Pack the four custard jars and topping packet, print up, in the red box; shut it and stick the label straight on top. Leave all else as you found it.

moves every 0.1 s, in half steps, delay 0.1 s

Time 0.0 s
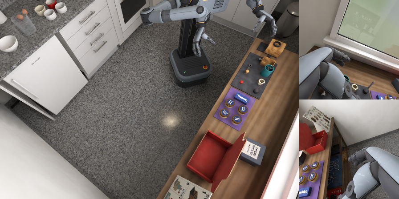C564 R575738453558560445421528446096t517487622i529606624m506607625r482607621e483715508 L663724471474548416404501530096t517513622i529394624m506393625r482393621e693659581

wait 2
Lr501511502
Lr504542495
Lr505563468
Lr503550450
Lr501522458
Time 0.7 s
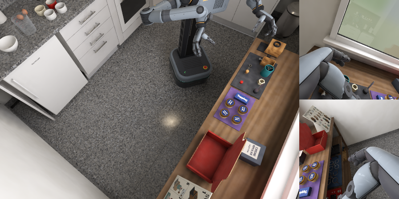C564 R575738453558560445421528446096t517487622i529606624m506607625r482607621e483715508 L663724471474548416404501529096t517513622i529394624m506393625r486439613e693659581

hold
Lr500501493
Lr500499495
B501500497
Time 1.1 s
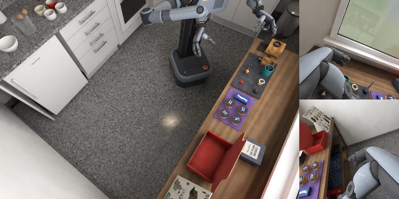C564 R575738453558560445421528446096t517487622i529606624m506607625r482607621e483715508 L663724471475548416404501529096t517513622i529394624m506393625r487461571e693659581

B503500491
B506500480
B510500470
B513500461
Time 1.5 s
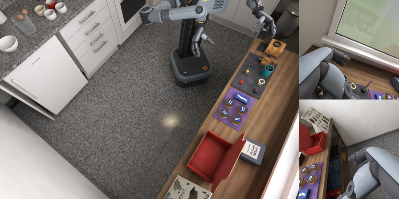C564 R572737452557560444419527448096t517487622i529606624m506607625r482607621e481715509 L661724468472548417405501532096t517513622i529394623m506393625r487460567e693659577

R497502497 L497500495 B516499453
B519499445
B521499439
R498500500 L498500500 B522499434
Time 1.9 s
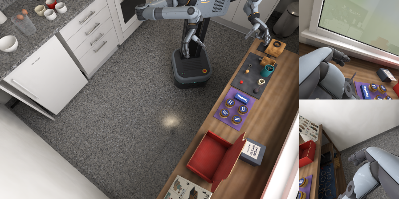C564 R558738449550560438414527458096t517487622i529606624m506607625r482607621e473715519 L648724455463548421410501543096t517513622i529394623m506393625r487460567e692659555

B524498429
L498500501 B526498424
B527498422
B527498421
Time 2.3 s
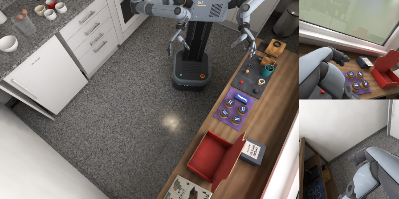C564 R528738450533560428406527480096t517487622i529606624m506607625r482607621e464715536 L617724433445548432422501563096t517513622i529394623m506393625r487460567e685659524

R498500501 B527498420
B527498421
B527498424
B526498427
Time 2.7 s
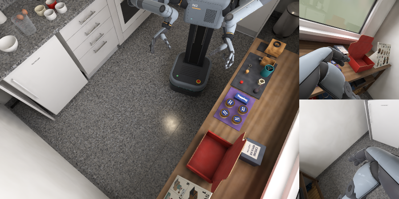C564 R503738456517561422404528500096t517487622i529606624m506607625r482607621e458715557 L586724421432548445438501578096t517513622i529394623m506393625r487460567e670659491

B524498431
R502500500 B522498436
B520498442
B517499450
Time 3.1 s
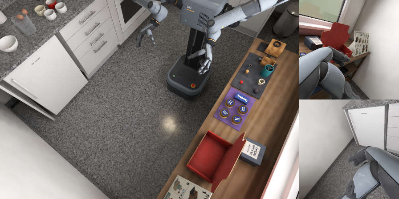C564 R475738469498561420407528524096t517487622i529606623m506607625r482607621e457715575 L548724415420548464459501591096t517513622i529394623m506393625r487460567e649659465

B515499458
R502498499 B512499465
L504500499 B509499473
B506499483
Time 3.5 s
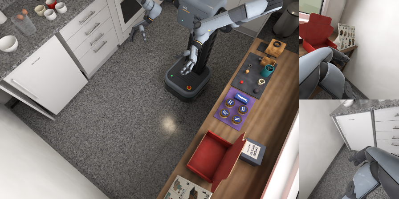C564 R462738480487560421411528536096t517487622i529606623m506607625r482607621e458715587 L526724416416548475472501596096t517513622i529394623m506393625r487460567e634658452

L504498501 B503499493
R502500499 B502499498
B506499500
B513499500
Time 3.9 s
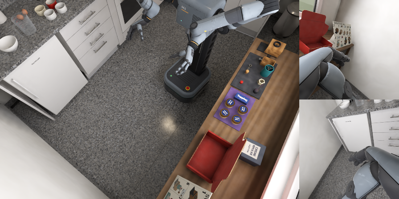C564 R460738482484560422412528539096t517487622i529606623m506607625r482607621e458715589 L522724416415548478475501597096t517513622i529394623m506393625r487460567e630659448

B520499501
R495502497 B526499502
B531500504
B536500505
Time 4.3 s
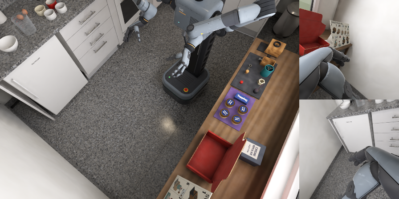C564 R455738478483560422413528540096t517487622i529606623m506607625r482607621e453715584 L516724412415548478476501597096t517513622i529394623m506393625r487460567e624659442

B541500504
B546500503
B551500503
B556500503
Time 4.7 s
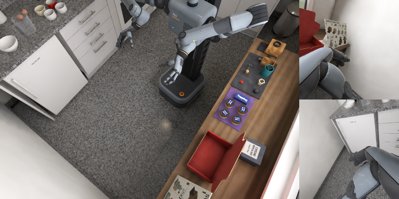C564 R441737465483560422413527540096t517487622i529606623m506607625r482607621e440715572 L503724398415548478476501597096t517513622i529394623m506393625r487460567e611659430

B559500503
B562501503
B565501503
B568501502
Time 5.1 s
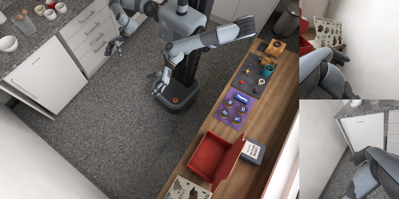C564 R425738449483560422413528540096t517487622i529606623m506607625r482607621e422715553 L486724382415548478476501597096t517513622i529394623m506393625r487460567e593659412

B569501500
B571501500
B572501499
B572500498
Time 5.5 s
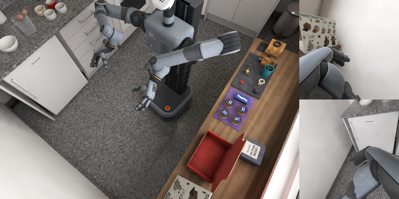C564 R401737424484560422412528539096t517487622i529606623m506607625r482607621e400715531 L463724358415548478475501597096t517513622i529394623m506393625r487460567e572659390

B572500498
B571500498
B569500499
B569500499
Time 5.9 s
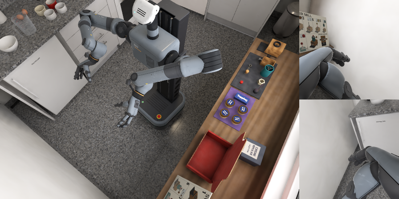C564 R378738401484561422413528540096t517487622i529606623m506607625r482607621e377715509 L440724335415548478475501597096t517513622i529394623m506393625r487460567e549659367

B567500499
B563500499
B561500500
B557500500
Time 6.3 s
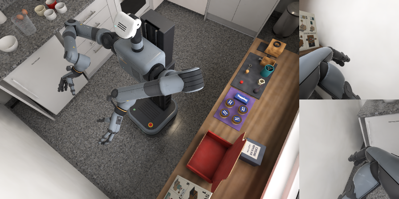C564 R357738380484561422413528540096t517487622i529606623m506607625r482607621e357715488 L418724314415548478476501597096t517513622i529394623m506393625r487460567e528659346

B553500500
B549500499
B544500500
B539500500
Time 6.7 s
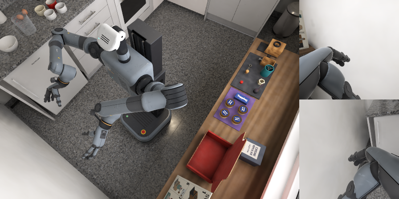C564 R340738364483561422413528540096t517487622i529606623m506607625r482607621e340715471 L401724298415548479476501597096t517513622i529394623m506393625r487460567e511659329

B534500500
B529500499
B523500500
B517500500
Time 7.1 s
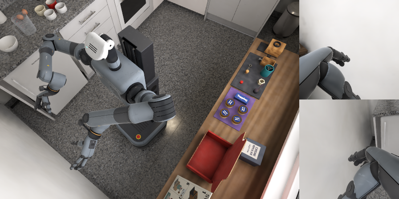C564 R330738354483561422413528540096t517487622i529606623m506607625r482607621e329715460 L391724288415548479476501597096t517513622i529394623m506393625r487460567e499659318

B511500500
hold
B501500502
B500500507
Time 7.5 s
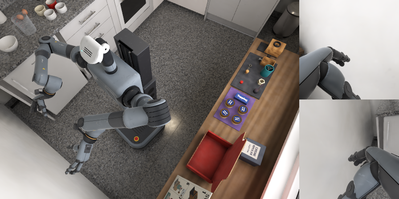C564 R325738349484561422413528540096t517487622i529606623m506607625r482607621e325715457 L387724283415548479476501597096t517513622i529394623m506393625r487460567e496659315

B500500514
B499500521
B500500527
R502500499 L504500499 B500500533
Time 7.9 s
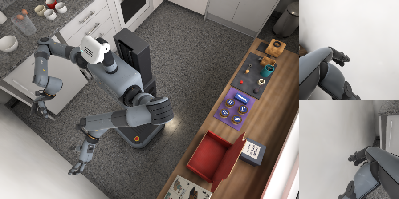C564 R327738345486560422411528537096t517487622i529606623m506607625r482607621e323715452 L391724281416548475472501596096t517513622i529394623m506393625r487460567e499659317

B500500539
B500500545
B500500550
B500500554
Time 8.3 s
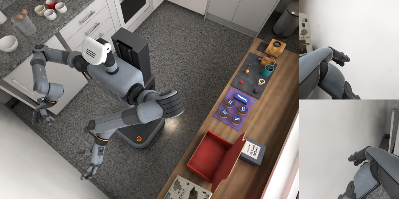C564 R335738331496560420407528526096t517487622i529606623m506607625r482607621e318715437 L406724276419548466461501592096t517513622i529394623m506393625r487460567e509659324

B500500558
B500500563
R502500499 B500500568
L502500500 B500500571
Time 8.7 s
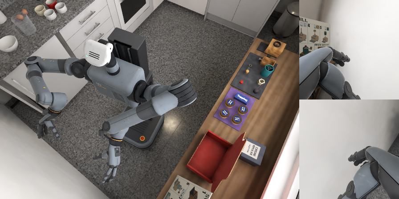C564 R349738313510560421404528509096t517487622i529606623m506607625r482607621e314715414 L429724271427548452445501584096t517513622i529394623m506393625r487460567e522659336

B500500575
L502498500 B500500577
B500500580
B500500581
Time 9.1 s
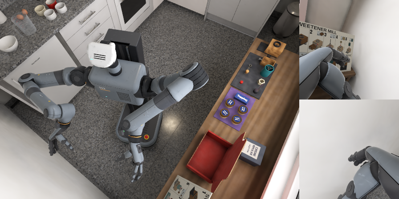C564 R372738294527560425405528487096t517487622i529606623m506607625r482607621e314716384 L460724271440548437428501569096t517513622i529394623m506393625r487460567e535659355

B500500584
B500500585
B500500585
B500500584
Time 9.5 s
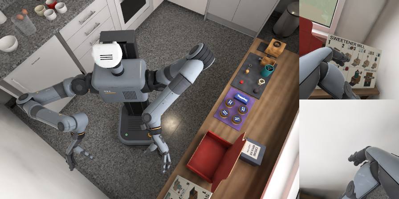C564 R402738279545560435411528464096t517487622i529606623m506607625r482607621e323716351 L492724278457548423413501549096t517513622i529394623m506393625r487460567e544659380

B500500584
B500500583
B501500581
B501500579
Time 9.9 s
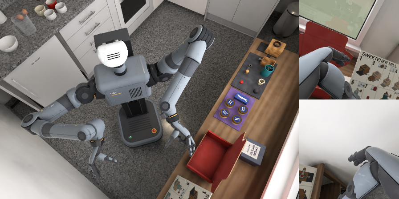C564 R434738272560560448423528442096t517487622i529606623m506607625r482607621e340716322 L522724295478548415403501525096t517513622i529394623m506393625r487460567e547659406

B500500577
B500500574
B500500570
B500500566
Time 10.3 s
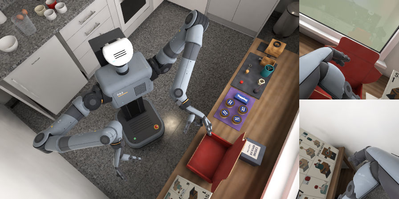C564 R465738273571561464439528426096t517487622i529606623m506607625r482607621e362716300 L545724315499548412400501502096t517513622i529394623m506393625r487460567e543659429

B500500562
B500500558
B500500553
R498498500 B500500548
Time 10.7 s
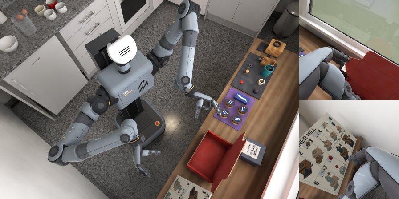C564 R490738279577560478454528416096t517487622i529606623m506607625r482607621e383716286 L560724336516548414402501483096t517513622i529394623m506393625r487460567e536659448

B500500542
R498500500 L499500498 B500500536
B500500530
B500500524
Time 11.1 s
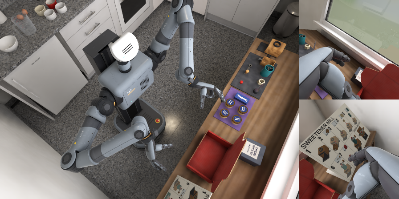C564 R506738286579560488466527410096t517487622i529606623m506607625r482607621e399715278 L568724352527548417405501470096t517513622i529394623m506393625r487460567e529659459

B500500518
R498500500 L498500500 B500500512
hold
hold
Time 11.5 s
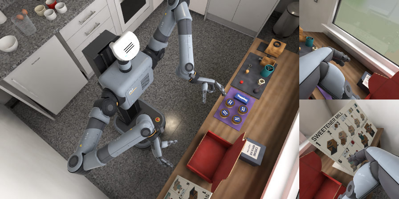C564 R512738290579560493471528408096t517487622i529606623m506607625r482607621e406715276 L570724359532548418407501464096t517513622i529394623m506393625r487460567e525659464

L500500498
hold
hold
hold
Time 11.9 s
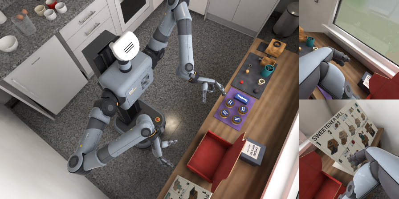C564 R512738290579560493471528408096t517487622i529606623m506607625r482607621e406715276 L570724359532548419407501464096t517513622i529394623m506393625r487460567e525659464

R500502500 L500502500
R500514500e500514500 L500512500e500514500
R500530500e500530500 L500530500e500532502
R500540500e500542500 L500542500e500542500
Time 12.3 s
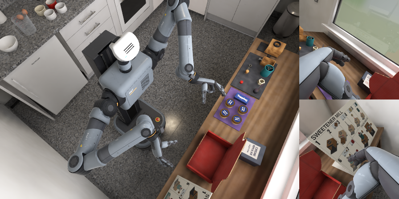C564 R512739290579560493471528408096t517487622i529606623m506607625r482607621e406716276 L570725359532548418407501464096t517513622i529394623m506393625r487460567e525660463

R500544500e500542500 L500544500e500542498
R500540500e500540500 L500540500e500540500
R500526500e500532500 L500526500e499534504
L500510500
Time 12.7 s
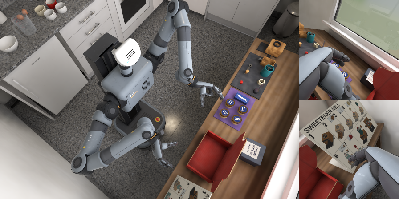C564 R512749290579560493471528408096t517487622i529606623m506607625r482607621e406725276 L570736359532548418407501464096t517513622i529394623m506393625r487460567e525669463

hold
hold
hold
hold
R500508508508498502500 L502504500499498506500t500496501i500503501m500504500e509508506
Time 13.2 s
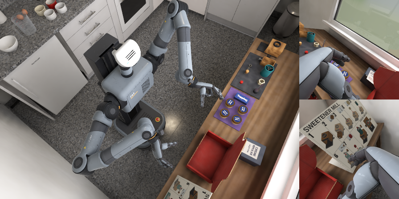C564 R512749290579560493471528408096t517487622i529606623m506607625r482607621e406727276 L570736359532548418407501464096t517513622i529394623m506393625r487460567e525671463

R503520521516494502500 L505510503497496514500t500491502i499509501m500509500e519520515
R507534539530490503500 L511518507496492526500t500490501i499511501m500512500e524526520
R508546558546484505500 L516526510493488535500i499511500m500512500e520524517
R509544570555482501500 L517528508488486542500t500495500i500504500m500505500
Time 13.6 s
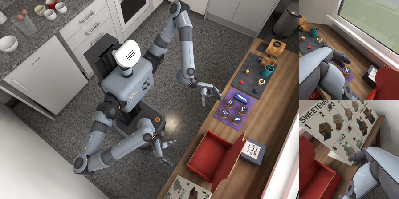C564 R513754295578562505474539412096t517487622i529606623m506607625r482607621e406730276 L571738360530550418409490461085t517505624i528403625m506402625r487460567e529674466

R510534577561482496500 L513528505484486548500t500495500i500504500m500504500
R511516579564484493500 L511526505484488550500t500495501i500501500
R516498578564484491500 L510522502482488547500t500488501i500506501m500506500r500500498
R518480570563486487500 L510518500481486545500t500497500i500501500m500501500r500500499
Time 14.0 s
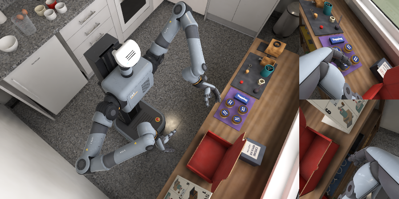C564 R515761313576550540485575435096t517487622i529606623m506607625r482607621e405740277 L574744361520549415423455455072t517498624i528409625m506409625r487460567e534681471

R518464562564490483500 L508514500479486544500t500492500i500504500m500504500r500500498
R518450552563494478500 L507510498477488544500t500504499i500498499m500498500r500500501
R521438542563496476500e512578528 L509506498475488543500
R520426528562500474500e517578533 L511502499475488541500
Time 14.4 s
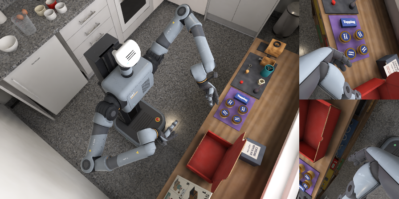C564 R519752328577515562499597477096t517487622i529606623m506607625r482607621e406754281 L576747361514541410449425458062t517491624i527413625m506412625r487460565e538690476

R521418513562502474500 L511500499476486539500i500499500
R517412498562504472500 L511498497474486537500
R514410483561508472500 L511494497474486537500
R512408468559510471500 L513492497472484536500
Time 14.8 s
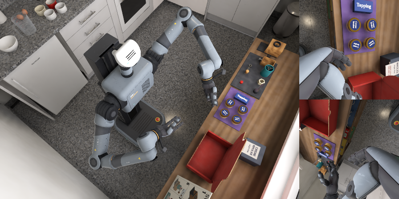C564 R523733331576471558518595524096t517487622i529606623m506607625r482607621e410770288 L578747360513527404478407471069t517496623i528410625m506410625r487460567e540697480

R511406457561512472500 L515490498472484536500
R508408444560514474500 L517488498473486535500
R502412433560516474500 L517488498473486535500
R498420423560516474500 L519486498473484535500
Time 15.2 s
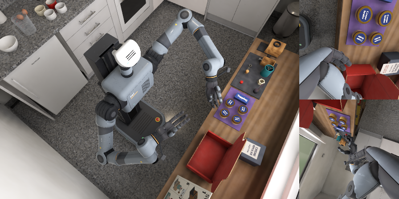C564 R526711321571436529539570559096t517487622i529606623m506607625r482607621e417780295 L582744359519511402508401491069t517496623i528410625m506410625r487460567e540703483

R494428416562516476500 L521484499473482535500
R493436410561516478500 L523482499473482535500
R491444403562518480500 L523482499473482535500
R489456401562516482500 L525482500471482534500
